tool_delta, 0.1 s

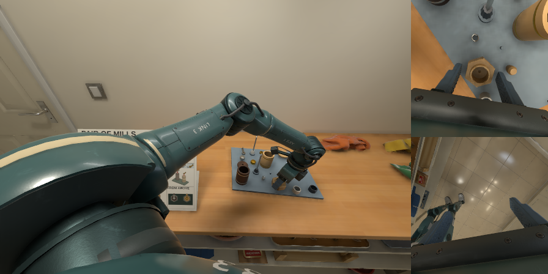R 636 185 -239, 0 100 0, 68 0 -73, 110. L 309 518 384, -12 98 13, 75 0 66, 66. Base. Head 47 37. Camera 1439, 0 60 80, 100 0 0

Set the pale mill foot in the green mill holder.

R500500500 L499500506500500500500 B500500500 E500500
